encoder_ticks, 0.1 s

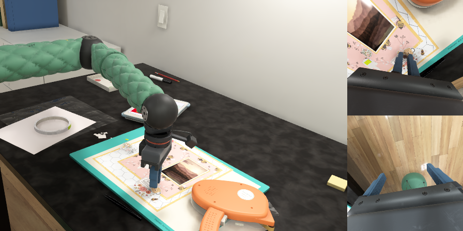R joints 98 25 -86 92 97 -96 67, 805 7 174, 0 0 -100, 0 -100 0, 110. L joints 100 93 -101 111 89 -89 46, 572 670 34, 0 0 -100, 47 -88 0, 13. Torso joints 458. Camera 1115 134 603, -61 66 -44, 71 70 8
3158,2335,1066,3092,3149,951,2813,110,3189,3109,901,3311,3063,1031,2571,13,458

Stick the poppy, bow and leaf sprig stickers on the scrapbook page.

3158,2335,1066,3093,3149,951,2813,110,3183,3101,902,3309,3055,1038,2519,12,458
